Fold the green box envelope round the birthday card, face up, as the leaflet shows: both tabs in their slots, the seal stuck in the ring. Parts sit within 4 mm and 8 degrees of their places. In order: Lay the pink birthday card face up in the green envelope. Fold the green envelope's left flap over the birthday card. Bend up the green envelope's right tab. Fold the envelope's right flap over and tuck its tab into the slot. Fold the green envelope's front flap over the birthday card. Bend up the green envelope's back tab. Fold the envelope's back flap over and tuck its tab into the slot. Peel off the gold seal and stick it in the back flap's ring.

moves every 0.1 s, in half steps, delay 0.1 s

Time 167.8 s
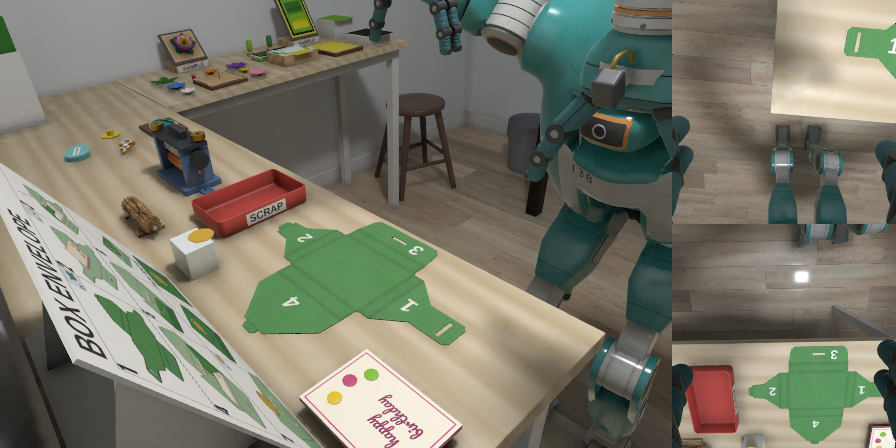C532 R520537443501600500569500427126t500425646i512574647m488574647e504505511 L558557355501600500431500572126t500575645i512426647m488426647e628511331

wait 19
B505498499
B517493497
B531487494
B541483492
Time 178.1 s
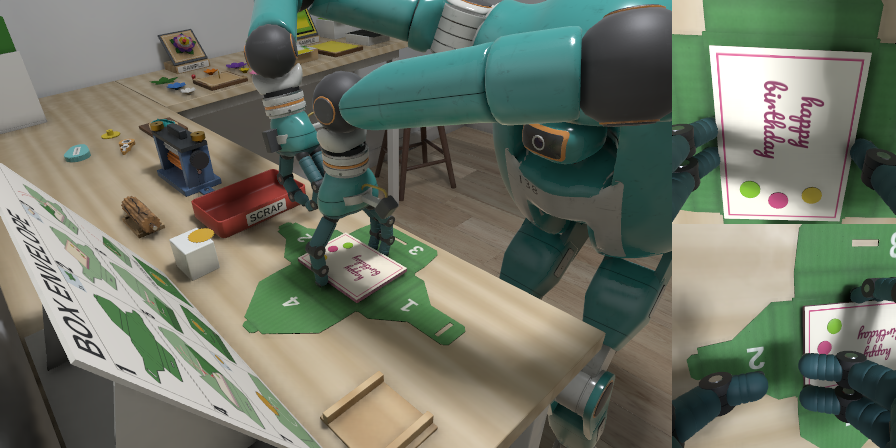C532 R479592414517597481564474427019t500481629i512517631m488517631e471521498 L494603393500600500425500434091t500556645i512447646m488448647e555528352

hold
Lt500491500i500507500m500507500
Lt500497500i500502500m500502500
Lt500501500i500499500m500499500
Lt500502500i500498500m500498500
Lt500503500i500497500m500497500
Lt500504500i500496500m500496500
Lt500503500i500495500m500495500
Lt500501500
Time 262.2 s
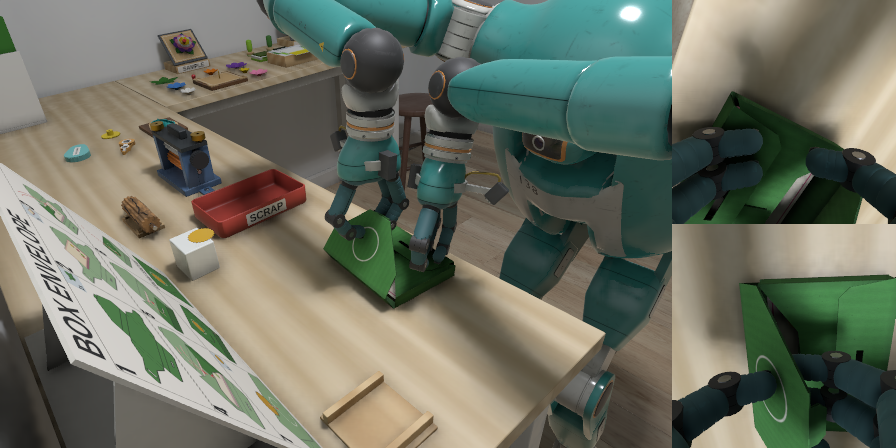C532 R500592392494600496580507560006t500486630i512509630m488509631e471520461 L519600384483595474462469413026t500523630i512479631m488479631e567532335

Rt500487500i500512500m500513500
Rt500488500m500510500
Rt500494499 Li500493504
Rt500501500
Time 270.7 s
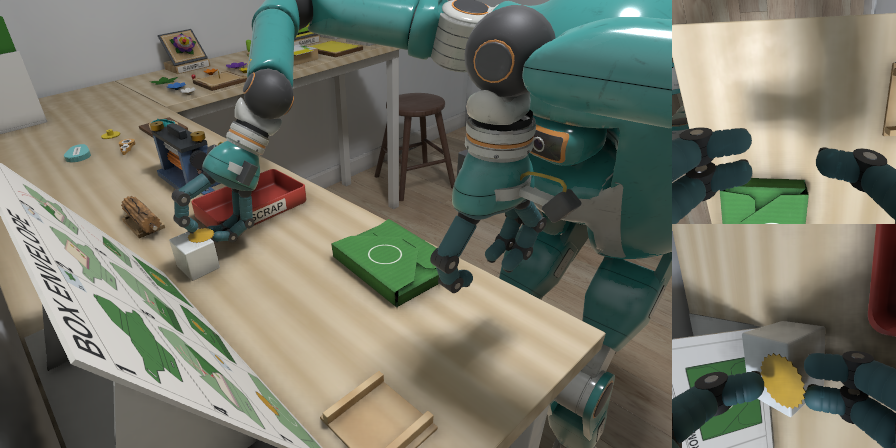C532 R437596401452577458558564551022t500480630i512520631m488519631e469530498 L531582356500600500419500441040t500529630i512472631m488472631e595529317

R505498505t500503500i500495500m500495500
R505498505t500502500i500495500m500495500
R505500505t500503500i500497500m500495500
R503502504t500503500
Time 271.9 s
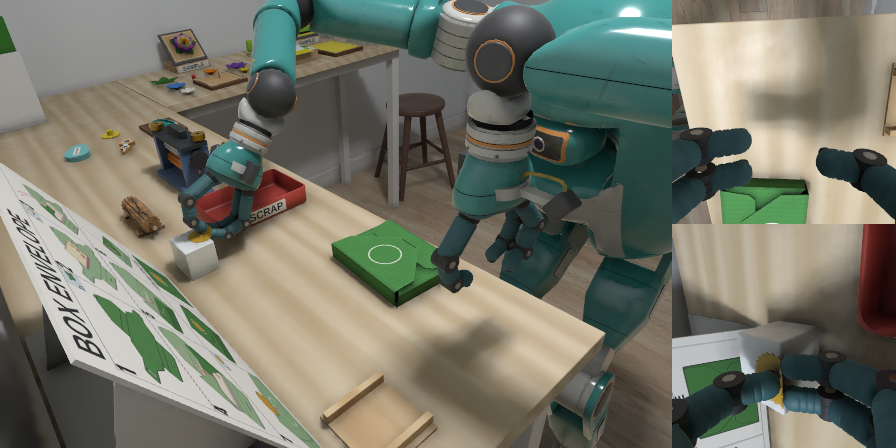C532 R439596403452577458558564550000t500489630i512506631m488506631e469530498 L531582356500600500419500441040t500529630i512472631m488472631e595529317

Rt500504499i500499499m500499499
hold
hold
Rt500502499
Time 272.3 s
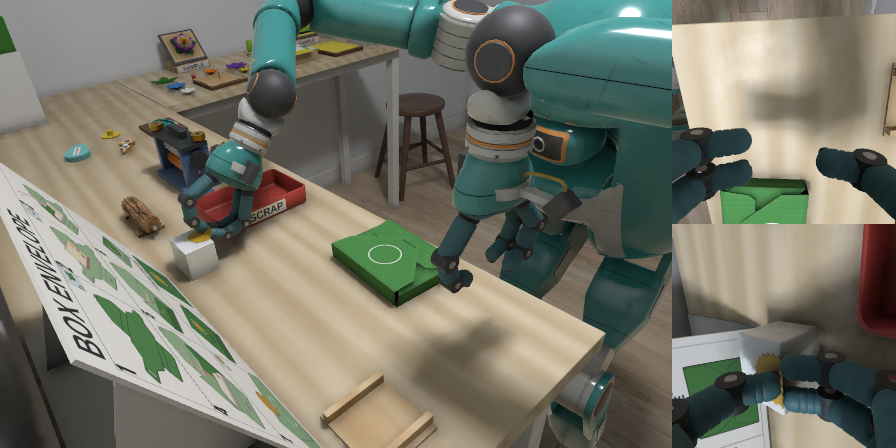C532 R439596403451577458558564550000t500490629i512506630m488506630e469530498 L531582356500600500419500441040t500529630i512472631m488472631e595529317

hold
hold
R502500500
R500498500
R500496500
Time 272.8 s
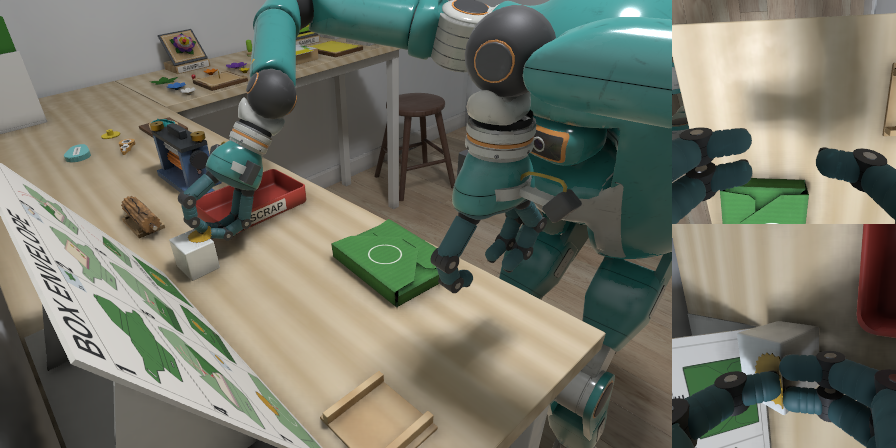C532 R439596403452577458558564550000t500490629i512506630m488506630e469530499 L531582356500600500419500441040t500529630i512472631m488472631e595529317

hold
R500494500
R500494500
R500494500
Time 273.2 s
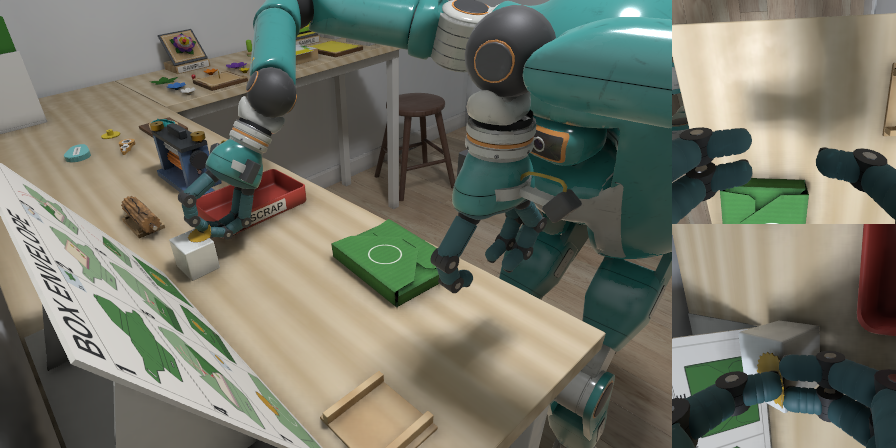C532 R439595403452577458558564551000t500491629i512506630m488506630e469529499 L531582356500600500419500441040t500529630i512472631m488472631e595529317

R502494500
R502492500
R504488503
R515480508
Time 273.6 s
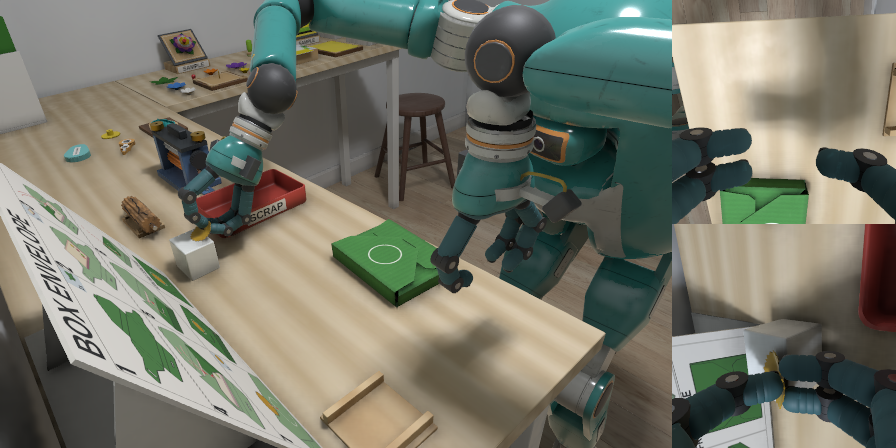C532 R439594403452577458558564550000t500491629i512505630m488505630e470529499 L531582356500600500419500441040t500529630i512472631m488472631e595529317

R531472510t500501500
R560476502502502498500e504480501
R586488489503504496500 Le502494500
R599496481505504495500
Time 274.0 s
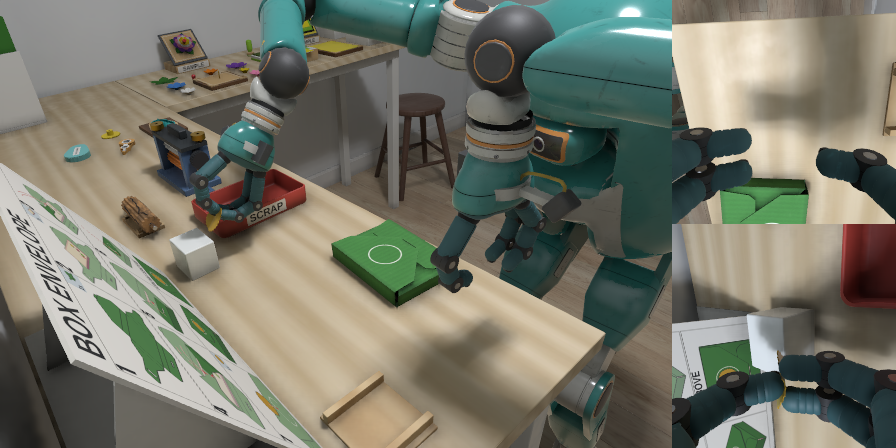C532 R449589404452577459559563550000t500491629i512505630m488505630e470525499 L531583356500600500419500441040t500529630i512472631m488472631e595529317

R602498479505504495500
R602500479505504495500
R602500479503506494500
R602506479503506494500
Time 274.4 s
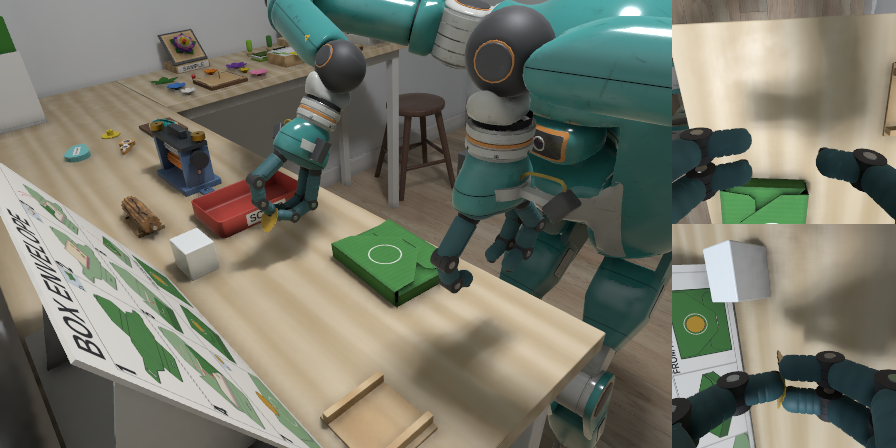C532 R471588400453580463563560550000t500492629i512505630m488505630e468524485 L531583356500600500419500441040t500529630i512472631m488472631e595528318

R602512479505504495500
R600516479505504495500
R598518479505504495500e512500397
R585516483503504494500e518496410
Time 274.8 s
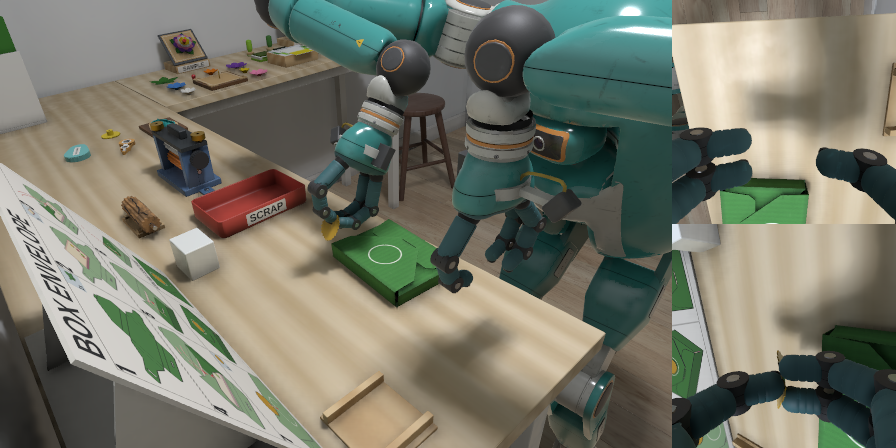C532 R490590396455583467566556550000t500492629i512505630m488505630e469524469 L531582356500600500419500441040t500529630i512472631m488472631e595528318

R570512487503504494500e520502424
R537506493
R510502497
R500502500
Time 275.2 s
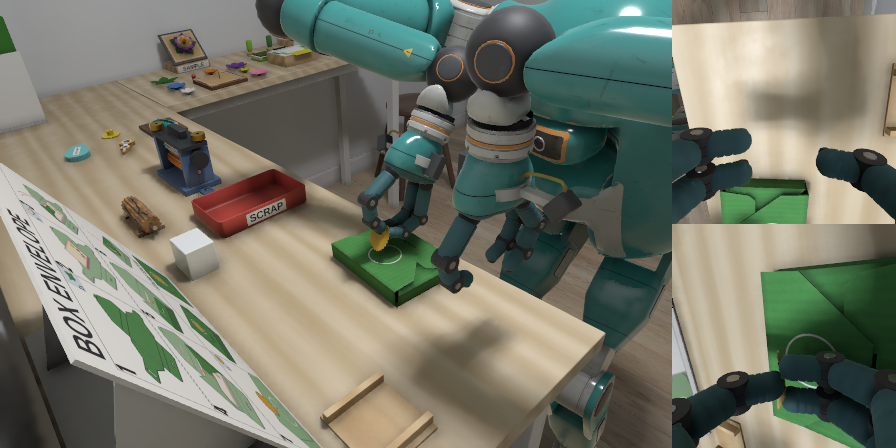C532 R505593393457585469569553549000t500492629i512505630m488505630e472525454 L531583356500600500419500441040t500529630i512472631m488472631e595528318

hold
R500502500
R500510500
R500520500
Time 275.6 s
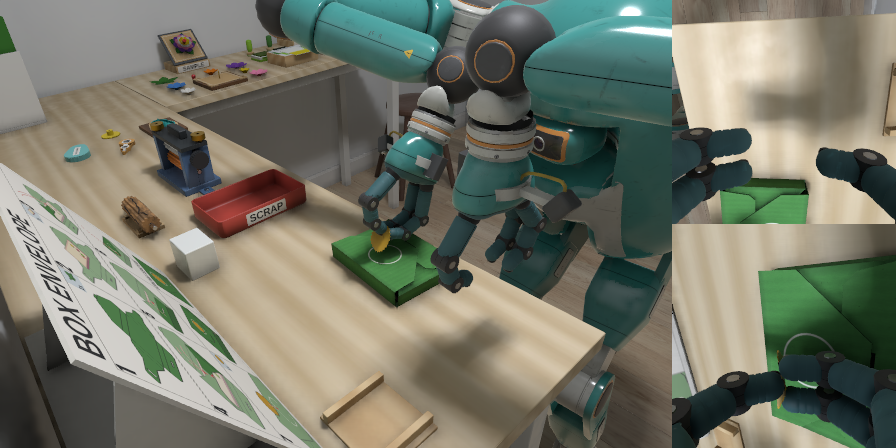C532 R505593393457585469569553549000t500492629i512505630m488505630e472525454 L531582356500600500419500441040t500529630i512472631m488472631e595528318

R500518500
R500512500502500498500
R502508502510500489500
R503506504515500478500
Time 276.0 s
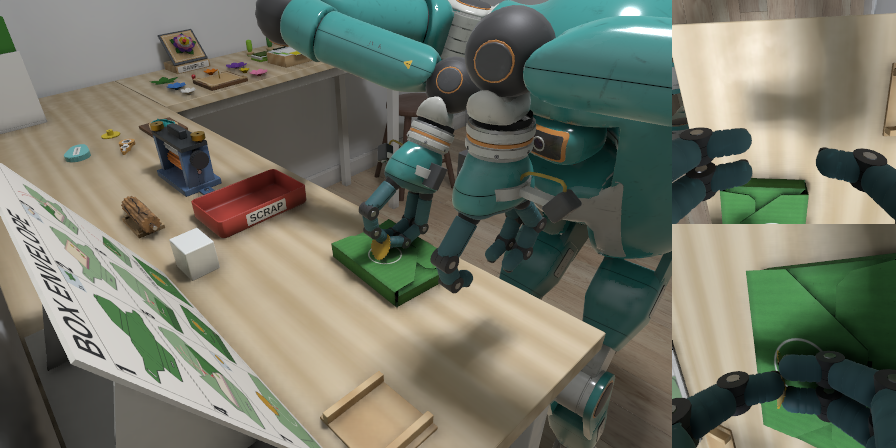C532 R505597393458586471570551550000t500492629i512505630m488505630e472527453 L531582356500600500419500441040t500529630i512472631m488472631e595528318

R505506505518500472500m500499500
R505506505520500472500t500501499
R504504503520500472500
R502506502520500472500
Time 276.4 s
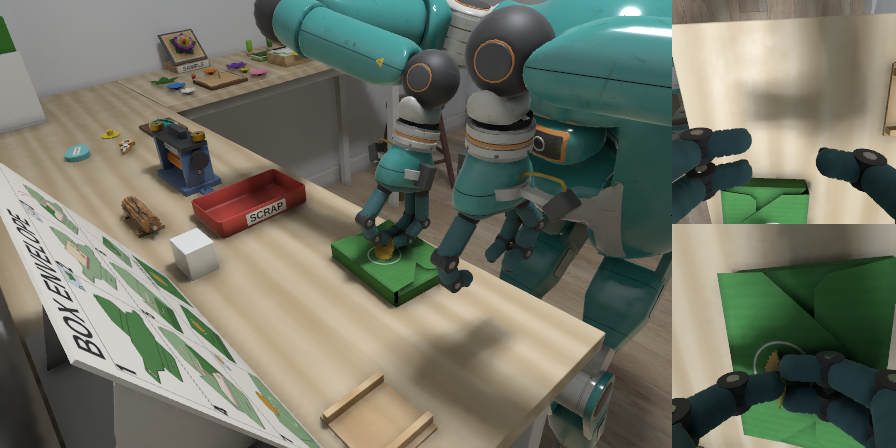C532 R507598395476596484578529556000t500491629i512505630m488505630e470528457 L531582356500600500419500441040t500529630i512472631m488472631e595528318

R502506502520500472500
R500506500520500472500
R498506500520500472500e496512497
R498506500518500474500
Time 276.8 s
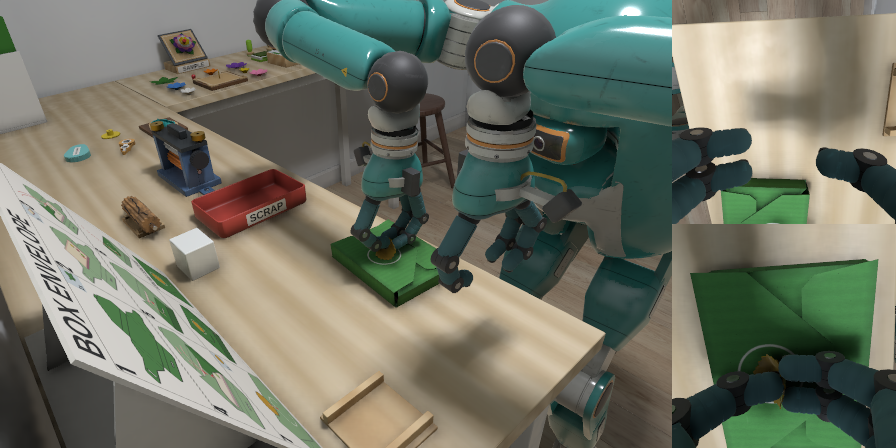C532 R508599395497600499581503558000t500492628i512505630m488505630e470530458 L531582356500600500419500441040t500529630i512472631m488472631e595528318

R498504500510500483500
R500504500i500499500
hold
hold
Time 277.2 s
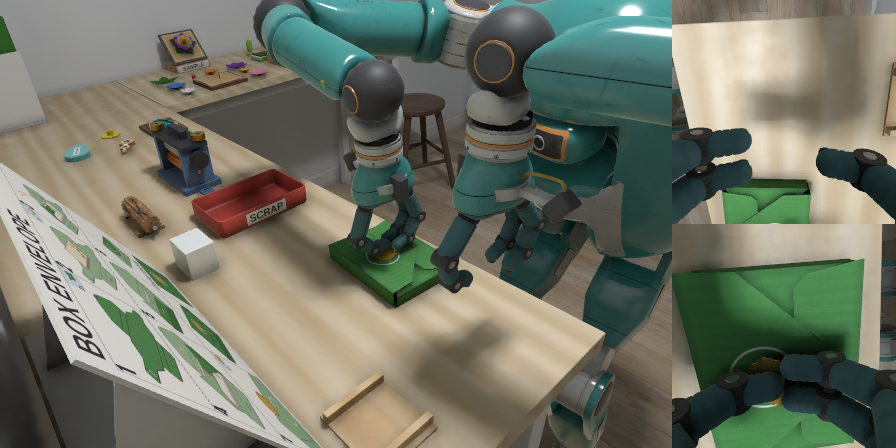C532 R508600395507600505581491558000t500491628i512506630m488505630e469532458 L531583356500600500419500441040t500529630i512472631m488472631e595528318

R498498500
R498494498t500501500
R498492498
R498492498
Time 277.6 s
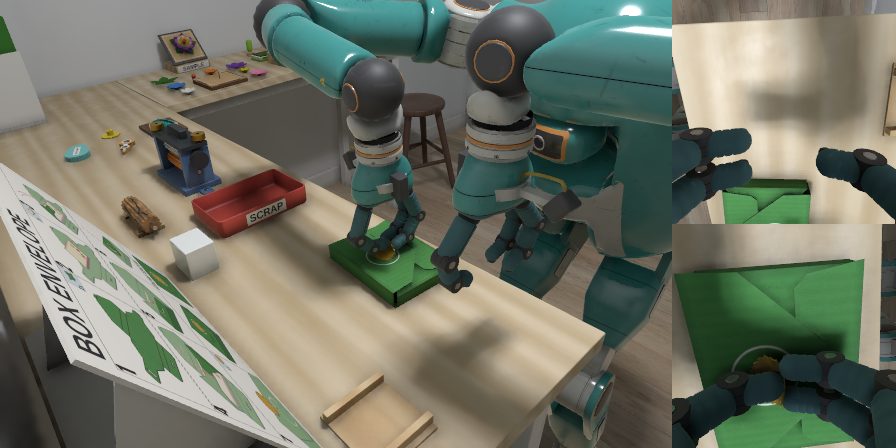C532 R508599395507600505581491558000t500491628i512505630m488505630e469532458 L531582356500600500419500441040t500529630i512472631m488472631e595528318

R496492497
R494492497
hold
hold
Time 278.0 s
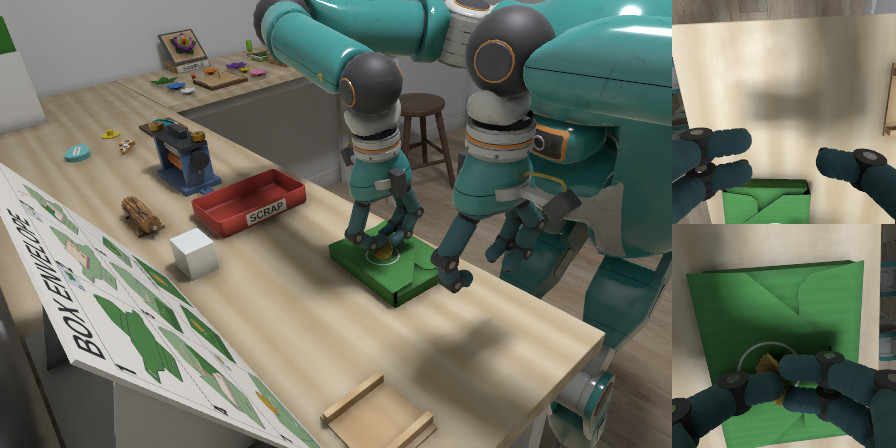C532 R507597395507600505581491558000t500492628i512505630m488505630e469531458 L531582356500600500419500441040t500529630i512472631m488472631e595528318

hold
R502504500
R504508503m500498499
R504510503
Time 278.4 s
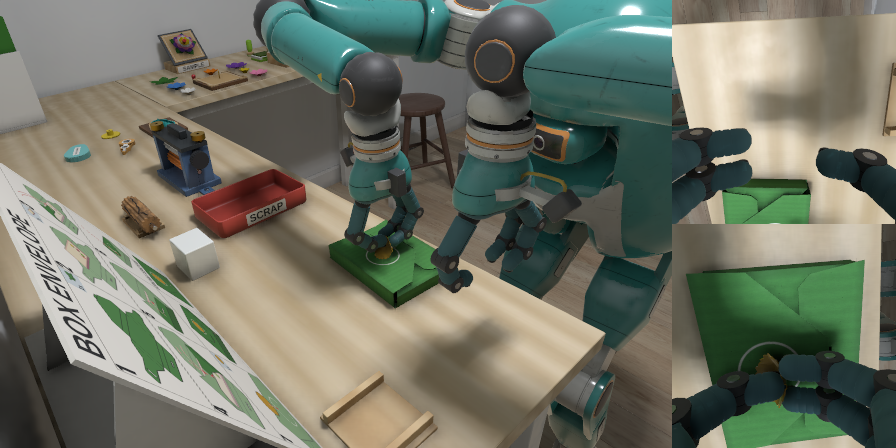C532 R507598395507600505581491558000t500492629i512505630m488505630e469531458 L531582356500600500419500441040t500529630i512472631m488472631e595528318

R500508500
R498506498
R496506497
R494506497t500501500
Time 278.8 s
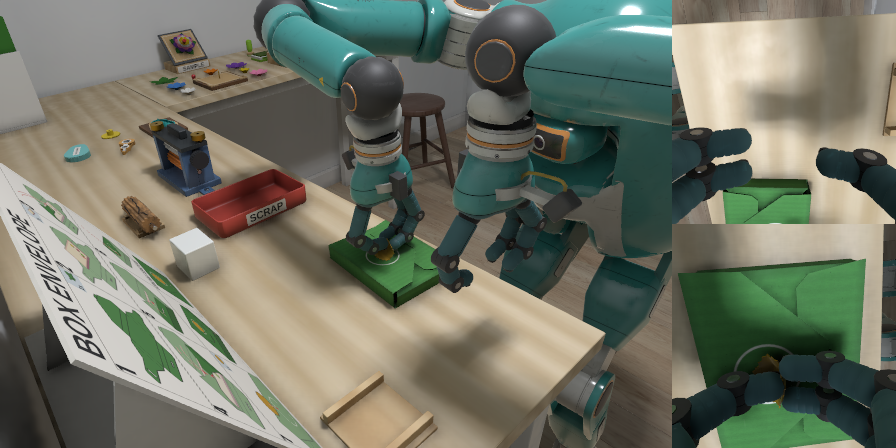C532 R507599395507600505581491558000t500492629i512505630m488505630e469532458 L531582356500600500419500441040t500529630i512472631m488472631e595528318

R494502497
hold
hold
hold
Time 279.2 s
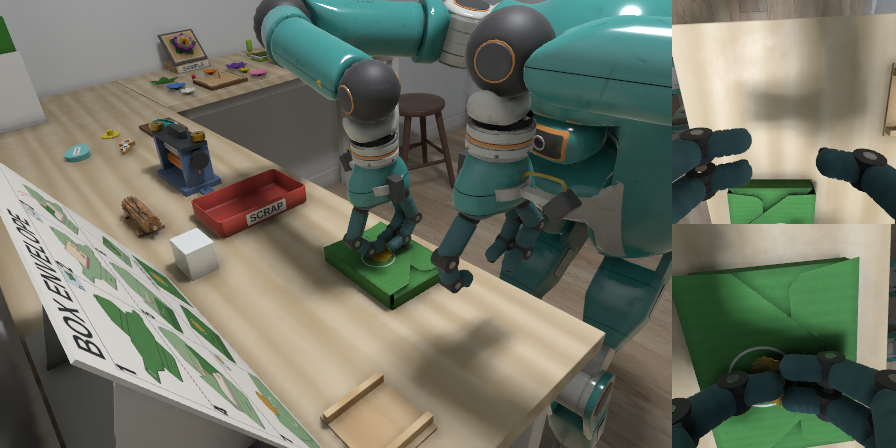C532 R506600394507600505581491558000t500491629i512506630m488505630e469532458 L531582356500600500419500441040t500529630i512472631m488472631e595528318

L489510521511500508500
L478522543520498513500
L473528555526498516500
L472528559528498520500
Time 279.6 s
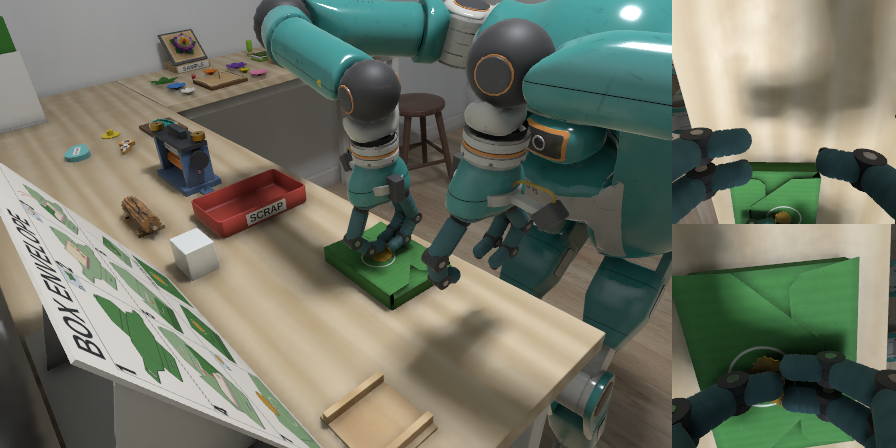C532 R506600394507600505581491558000t500491629i512506630m488505630e469532458 L527586363494599510420501441040t500529630i512472631m488472631e595531317

L472528559530498520500
L472530559530498520500
L470530559530498520500
L472532557528498518500
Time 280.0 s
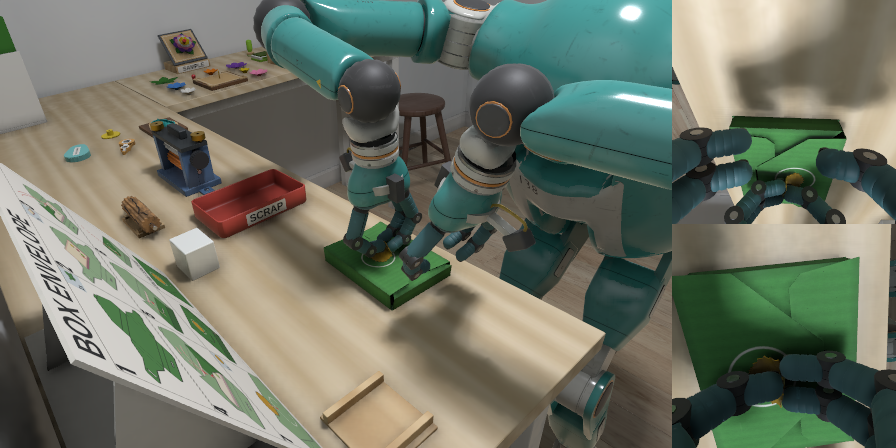C532 R506600394507600505581491558000t500491629i512506630m488505630e469532458 L521592376479593531420502440040t500529630i512472631m488472631e595540316

L478532543519498513500
L482530526509500507500e489520505
Re502494498 L490520515504500503500e492508503
hold
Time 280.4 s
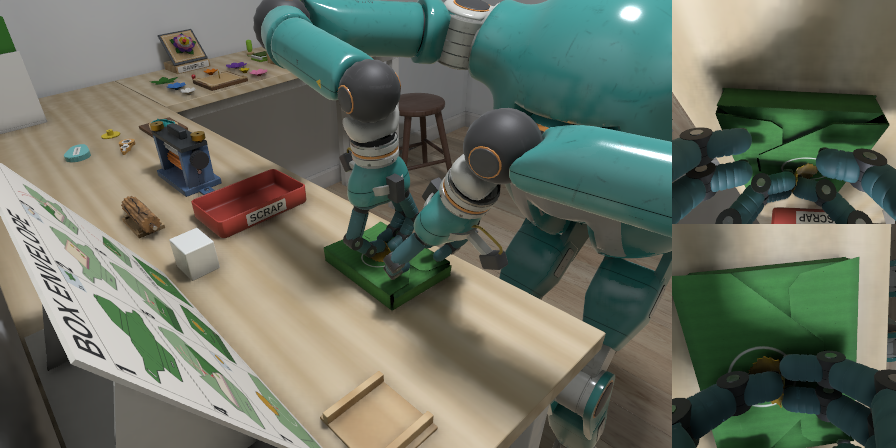C532 R506600394507600505581491558000t500491629i512506630m488505630e469532458 L516599385472587541420503440040t500529630i512472631m488472631e594548316

hold
hold
hold
L500504500
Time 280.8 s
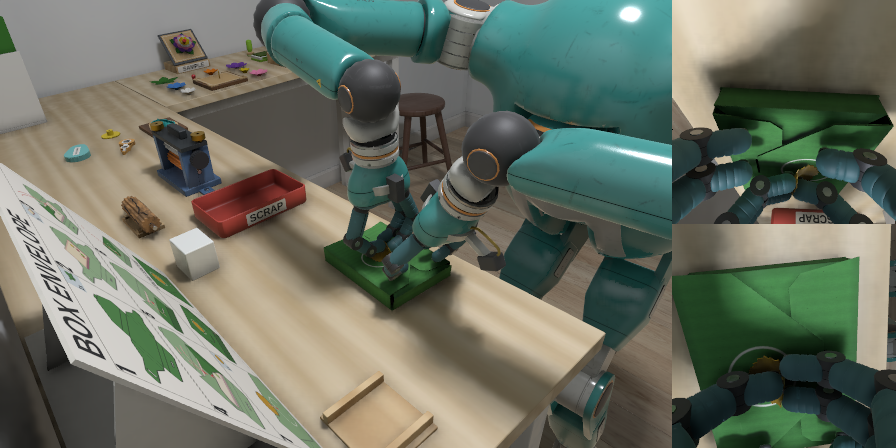C532 R506600394507600505581491558000t500491629i512506630m488505630e469531457 L516599385472587541421503439040t500529630i512472631m488472631e593548316

L502508500
L502508500
L500504498
hold
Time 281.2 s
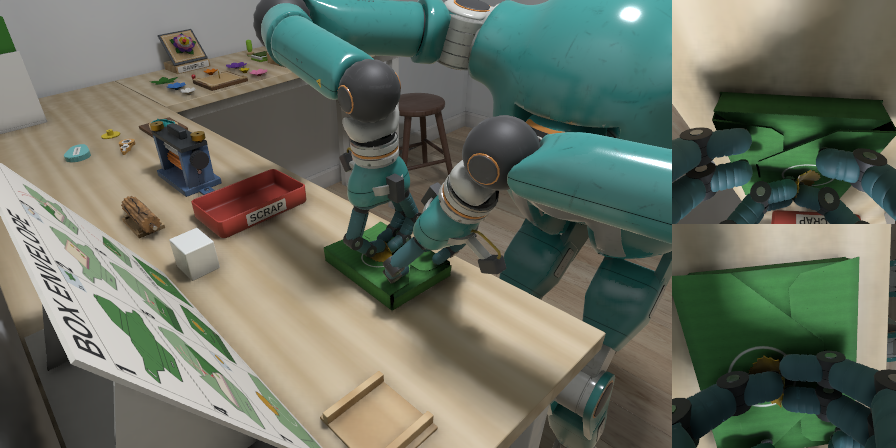C532 R506600394507600505581491558000t500491629i512506630m488505630e469531458 L516600385472587541421503439039t500529630i512472631m488472631e594549316

hold
L500502500
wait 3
L500504500
hold
hold
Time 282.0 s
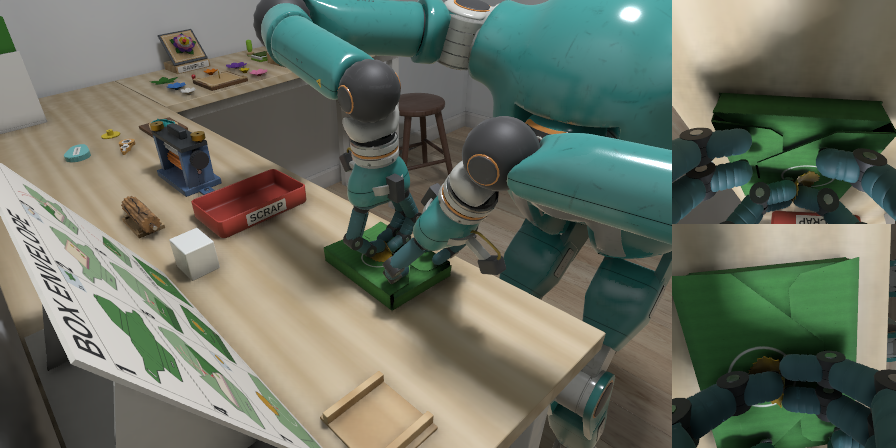C532 R506600394507600505581491558000t500491629i512506630m488505630e469531458 L516600385472587541421503439039t500529630i512472630m488472631e594549316

Li500500501
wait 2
R498500498
R497500496
R495500495
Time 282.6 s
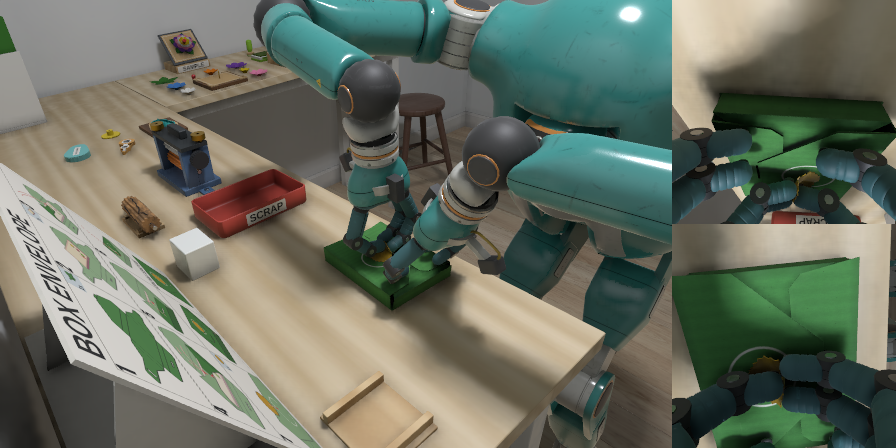C532 R506600394507600505581491558000t500492629i512506630m488505630e469531457 L516600385472587541421504439039t500529630i512472630m488472631e594549316

R495502495m500498498
R495502495i500498500 Li500500502
R494504497
hold
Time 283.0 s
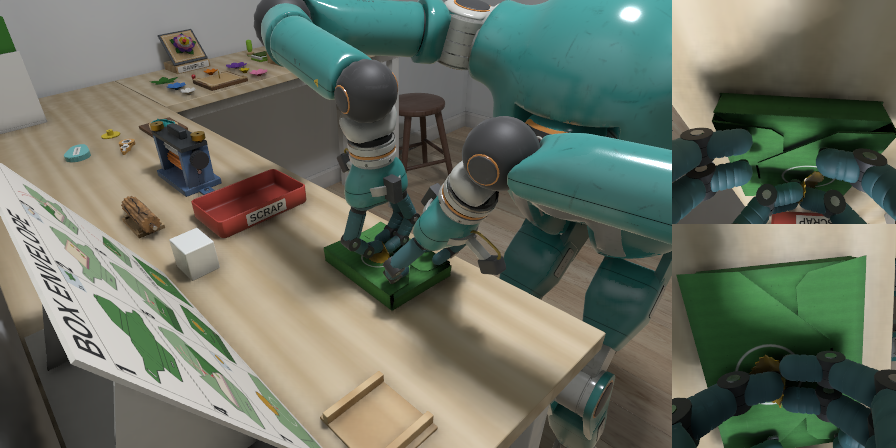C532 R505599393507600505581491558000t500492629i512506630m488505630e470531457 L516600385472587541421503439039t500529630i512473630m488472631e594549316

hold
R498500500492500511500 Li500499502
R498494500485500522500
R500492498482500526500 Li500498501
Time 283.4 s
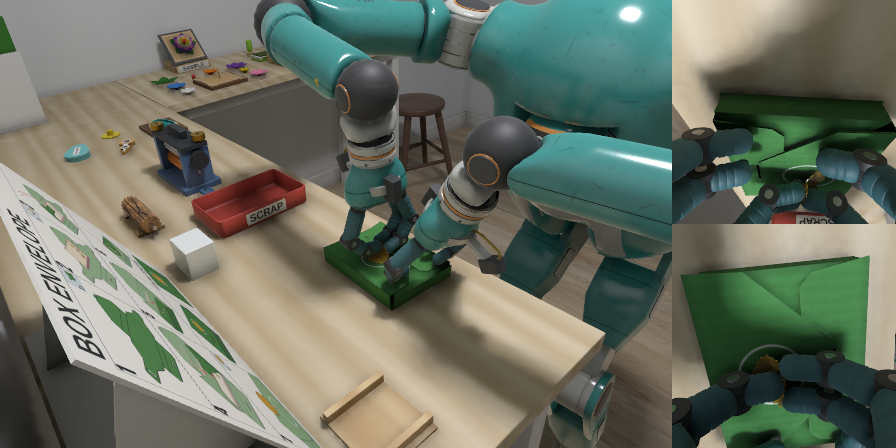C532 R505599393504600503581495558000t500492628i512505630m488505630e470531457 L516600385472587541421504439039t500529630i512473631m488472631e594549316

R498490498482500526500
R497492496483500522500i500500499m500498499
R495496495485500518500 L500502500
R496498497492500511500
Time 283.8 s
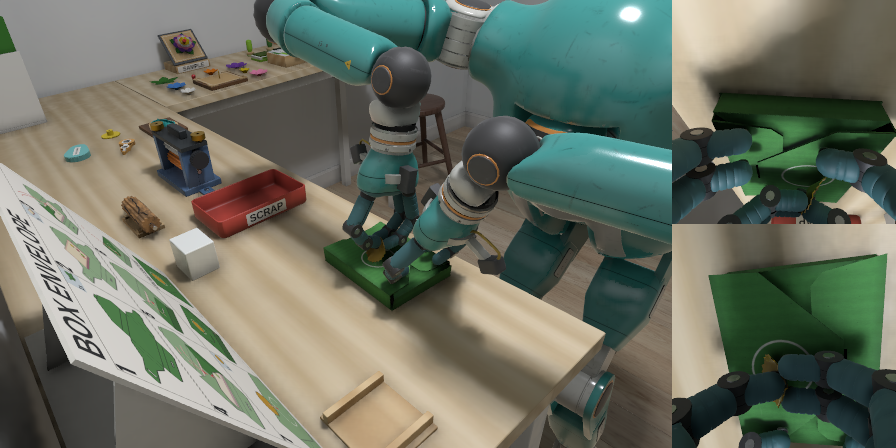C532 R504597392485598490580518557000t500492629i512505630m488505630e470528458 L516600385472587541421504439039t500529630i512472630m488472631e594549316

L500504500
hold
hold
R500506500503500496500
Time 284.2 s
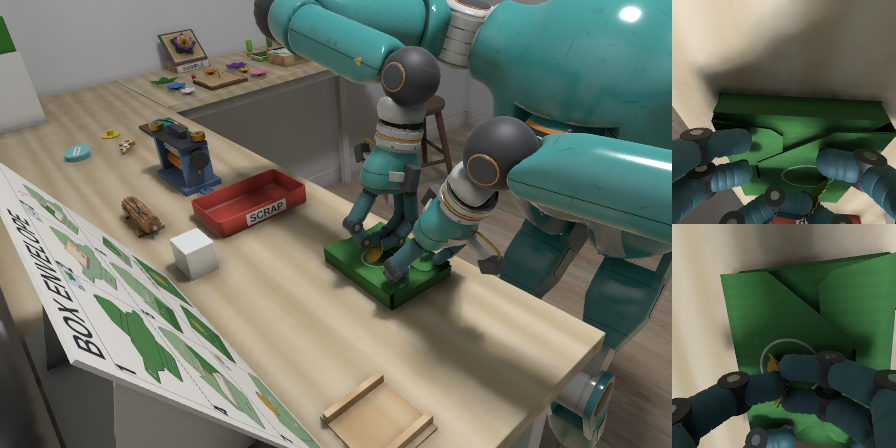C532 R503597392480597486579524556000t500492629i512505630m488505630e470527458 L516600385472587541421503439039t500529630i512472630m488472631e594549316

R500508502505500493500
R501510504508500489500
R502508502510500487500
R502508500513500481500e500504498 Li500499502
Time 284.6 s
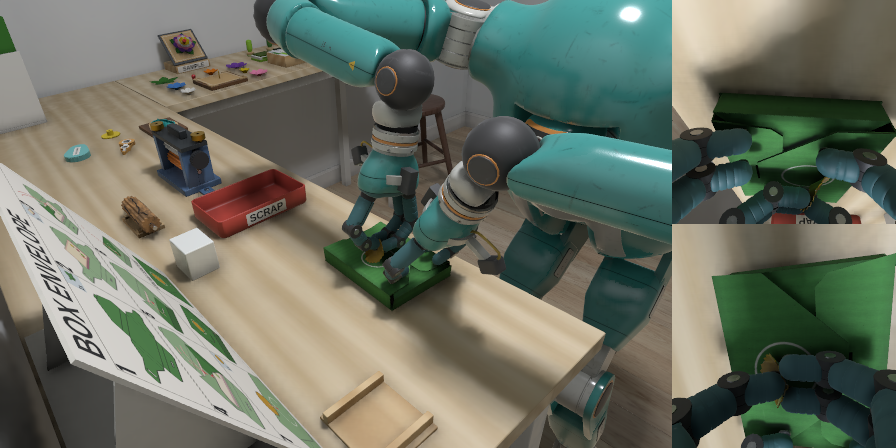C532 R504599393486599491580517557000t500492629i512505630m488505630e470529458 L516600385472587541421503439039t500529630i512472630m488472631e594549316

R502508500515500478500e501504496
R498506502517500476500
R498504500517500476500i500498499
R500506500510500485500 Li500498501
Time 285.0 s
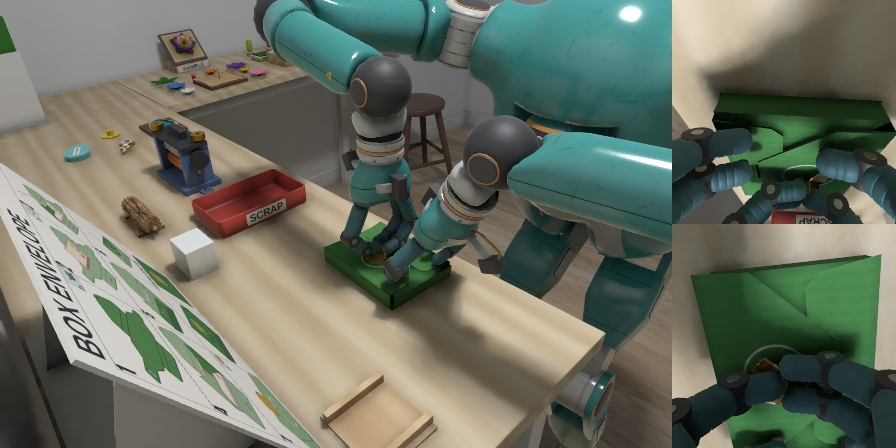C532 R504600393503600502581497558000t500492629i512506630m488505630e470531457 L516600385472587541421503439039t500529630i512472631m488472631e594549316

R500504500
hold
L500502500
hold
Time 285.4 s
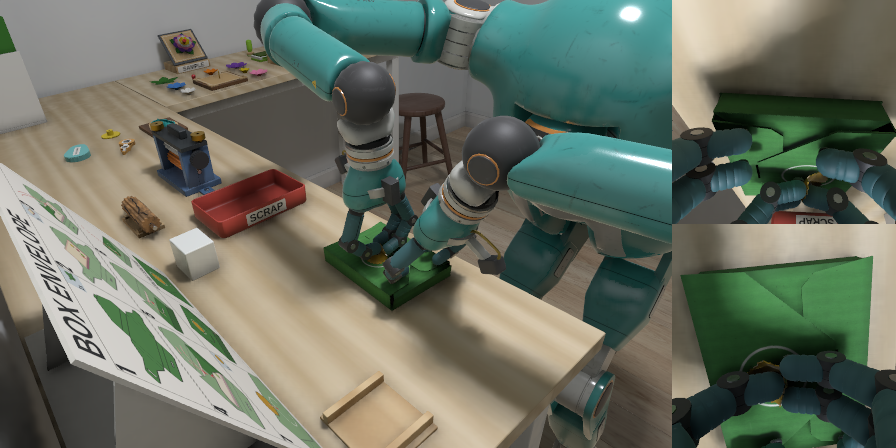C532 R505600393507600505581491558000t500492629i512506630m488505630e470531457 L516600385472587541421503439039t500529630i512472631m488472631e594549316

R498508500 L500504500
R498514502
R498516502502500500500
R498516500
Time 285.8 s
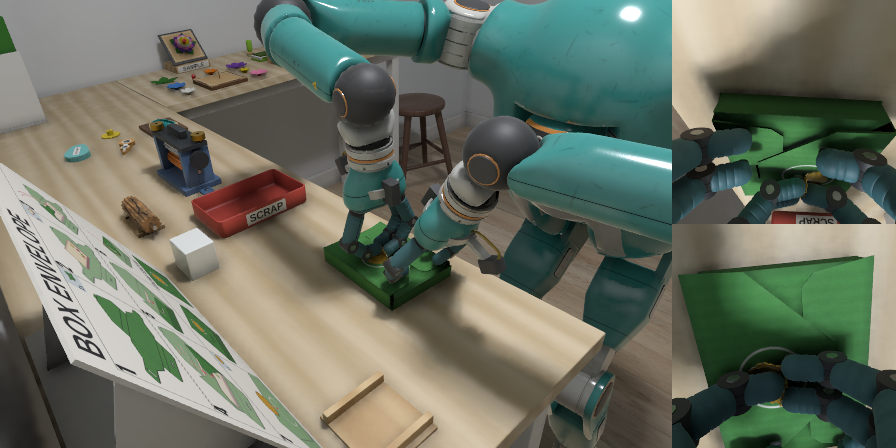C532 R505601393507600505581491558000t500492628i512507630m488505630e469532457 L516600385472587541421503439039t500529630i512472631m488472631e594549316

hold
hold
hold
R498510502t500500501i500498500m500499500
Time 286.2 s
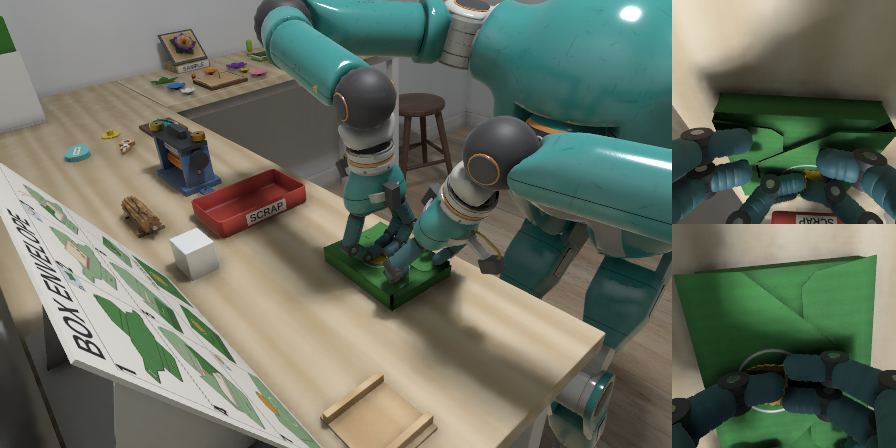C532 R505601393507600505581491558000t500492627i512508630m488505630e470532457 L516600385472587541421503439039t500529630i512472630m488472631e594549316

R500508502502500498500t500500501i500499500m500499500
R501508504t500498500i500501500m500501500
R503508504502500498500t500499500
R505506505503500496500t500498501i500502500m500502500
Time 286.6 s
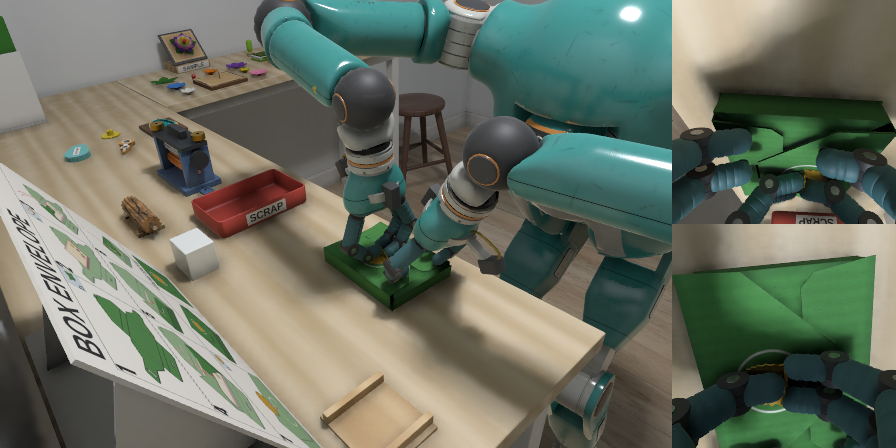C532 R505601393508600506581490558000t500491627i512508630m488506630e469532457 L516600385472587541421504439039t500529630i512472630m488472631e594549316

R507504507t500499501i500501500m500501500 Li500498502
R507504507502500498500t500489503i500511500m500512500
R507504505502500498500t500492502i500508500m500509500
R507504505502500498500t500483504i500516500m500514500
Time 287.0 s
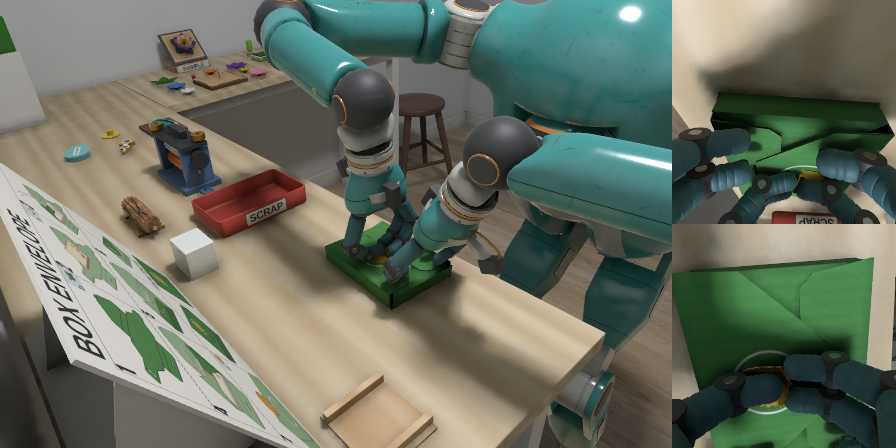C532 R506602394510599507581488558005t500489626i512510630m488512630e469533457 L516600385472587541421504439040t500529630i512471631m488472631e594549316

R507502505503500496500t500487505i500512501m500504501
R507502505t500481504i500519501m500507501 L498502500
R506502503502500498500t500482504i500512500 Li500500501
Rt500483504i500503500m500504500
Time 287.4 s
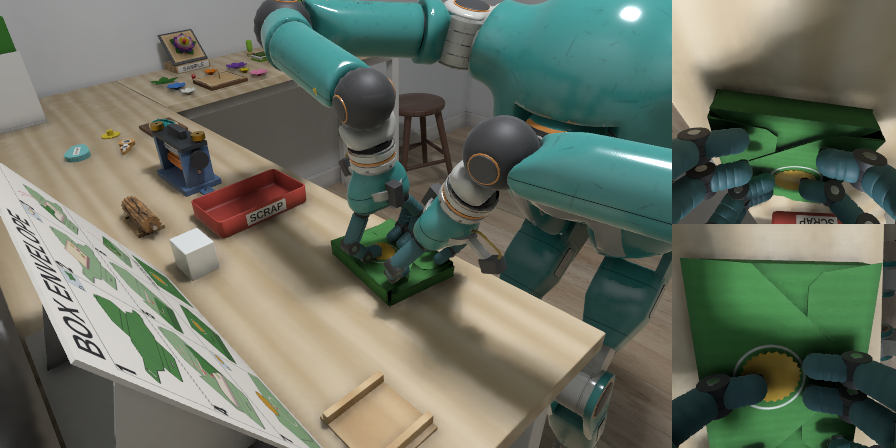C532 R508601395512599508580486558024t500479626i512523630m488520631e469533457 L516600385472587541421504439040t500529630i512471631m488472631e594549316

R498506500t500487505i500497500 L498504500i500501501
Rt500490506
Rt500493506 Li500501500
Rt500496505 Li500502500
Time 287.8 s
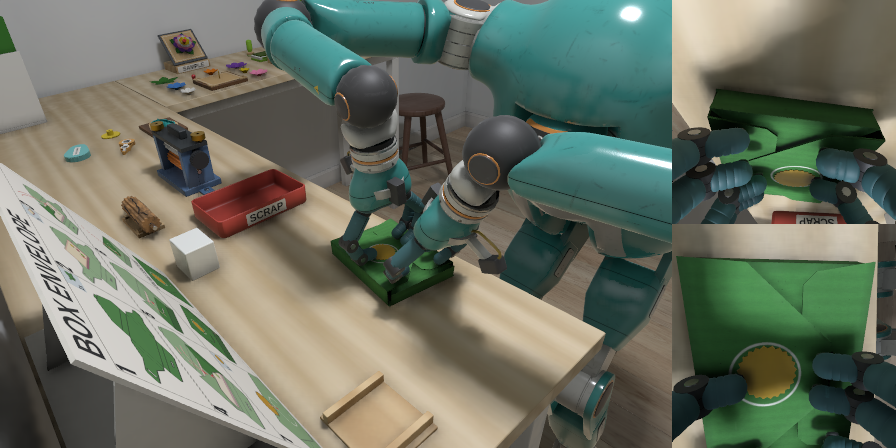C532 R508600395512599508580486558039t500468628i512525630m488523631e469533457 L516600385472587541421504439040t500529629i512471631m488472631e594549316

Rt500497505
R498506502t500498504
R500496502t500499504
R505496509t500500504
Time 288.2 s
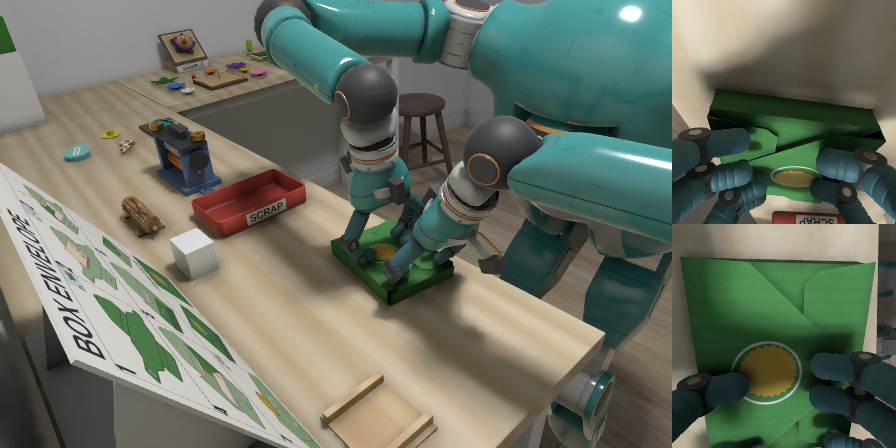C532 R508600395511599508580486558038t500469630i512524630m488523631e469532457 L516600385472587541421504439040t500529629i512471631m488472631e594549316

R510498515t500501502 Li500502500
R514504518t500503500
R512508516t500503499
R509510511t500504499
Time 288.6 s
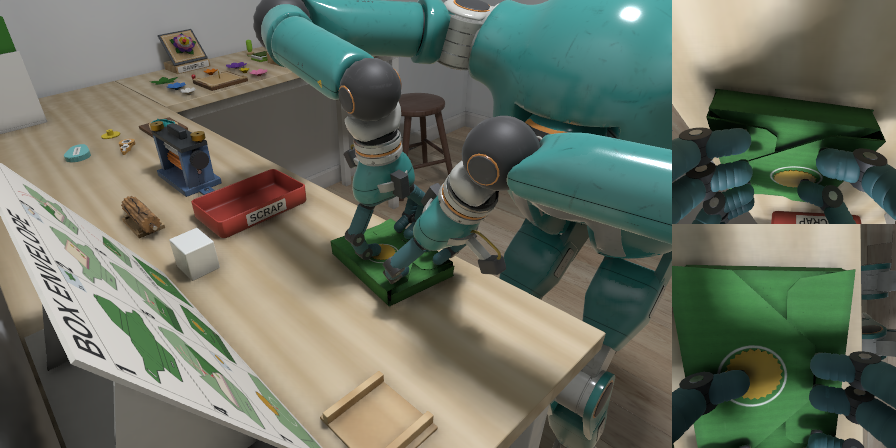C532 R510599398512599509580485558037t500469633i512524630m488523631e469532458 L516600385472587541421504439040t500529629i512472631m488472631e594549316

R503512506t500503499
R502514502t500503499 L498504500i500502501
R502514502
hold
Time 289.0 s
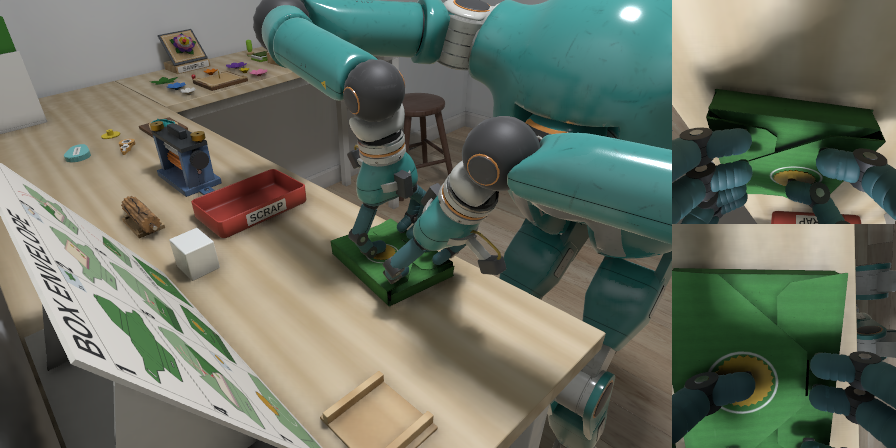C532 R510600399511599508581486557033t500473630i512524630m488523631e469532459 L516600385472587541421504439039t500529629i512472630m488472631e594549316

hold
hold
R503500504e500492500 L498494500
R501488506t500494502i500505500m500506500 L500482498t500504500i500497501m500496500
R497470510t500488508i500513508m500514508 L505468493498500500500t500508506i500490507m500491507
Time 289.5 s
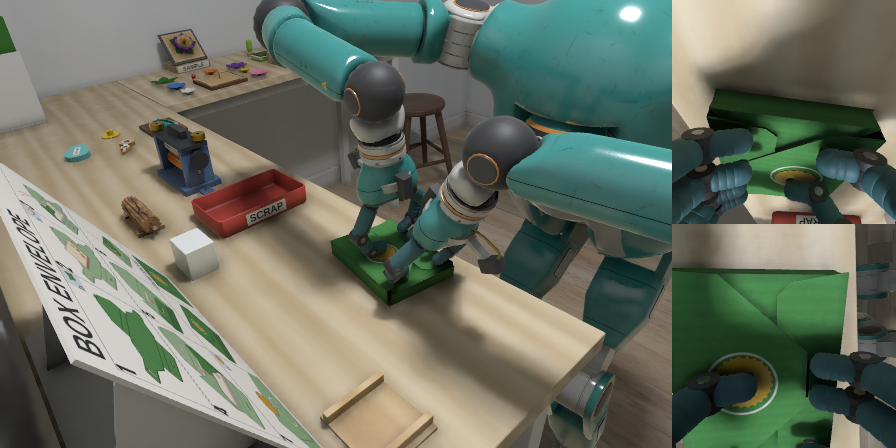C532 R511600399512599509581486557032t500474629i512524630m488523631e469532459 L516600385472587541421504439039t500529630i512473631m488472631e593549316

R490454513t500487508 L512460485494500497500t500509507
R487444519t500492505 L519456476487500492500t500506506i500493505m500494506
R485438522 L525454467482500485500m500498502
R485444520t500499500m500501500 L529454464478500483500
